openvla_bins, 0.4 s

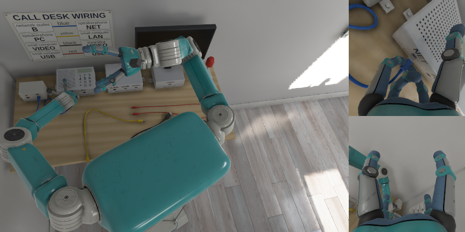R -220 -131 665, -95 24 -20, -30 -86 42, 126, tips 0 -73 123, 72 0 123, 0 72 123, -72 0 123. L -535 -93 1261, -25 -16 95, -22 -95 -22, 63, tips 0 94 111, 11 0 123, 0 17 79, -10 0 121. Base. Camera 1196, 15 -44 -89

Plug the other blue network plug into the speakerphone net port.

128 128 128 128 128 128 255 128 128 128 128 128 128 128 128 128 128 128 128 129 134 125 128 128 128 128 128 128 128 128 128 128 128 128 128 128 128 128 128 128 128
